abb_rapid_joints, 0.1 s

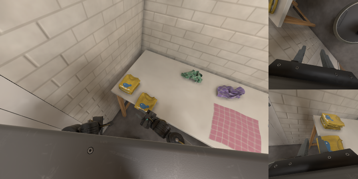R joints -5 22 -49 109 -1 -28 -16, 372 -2 905, 59 65 -48, 81 -44 40, 30. L joints -22 24 -17 136 -47 -89 -8, 265 237 910, 37 8 -93, -92 -11 -37, 50. Torso joints 915. Base. Head 6 57. Camera 119 7 1597, 54 5 -84, 10 -99 0
T_ROB_R: MoveAbsJ [-5.4,21.8,-49.2,109.4,-1.2,-27.9,-16.0], vmax, fine, tool0;
T_ROB_R: g_MoveTo 30.2;
T_ROB_L: MoveAbsJ [-22.2,24.0,-17.5,136.1,-46.5,-89.5,-7.9], vmax, fine, tool0;
T_ROB_L: g_MoveTo 49.6;
Set_torso [915.0];
Set_base [0.0,0.0,0.0];
Set_head [5.7,57.2];

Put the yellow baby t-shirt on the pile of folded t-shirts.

T_ROB_R: MoveAbsJ [-10.5,17.3,-49.4,105.4,13.5,-21.7,-34.8], vmax, fine, tool0;
T_ROB_L: MoveAbsJ [-22.1,24.1,-17.6,136.1,-46.9,-89.5,-7.5], vmax, fine, tool0;
Set_head [5.8,57.3];
